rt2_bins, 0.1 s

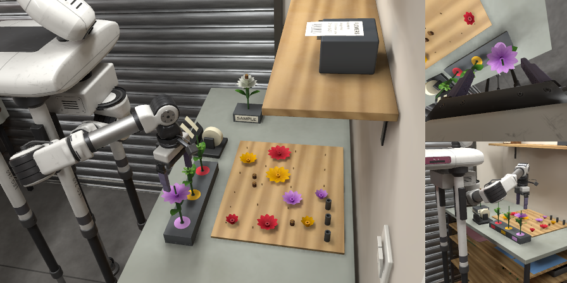R 516 -170 232, 0 0 -100, -26 -96 0, 103. Base. Camera 910 -976 997, -26 76 -60, 96 25 -10

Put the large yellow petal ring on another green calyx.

0 139 140 124 128 128 128 8 128 128 128
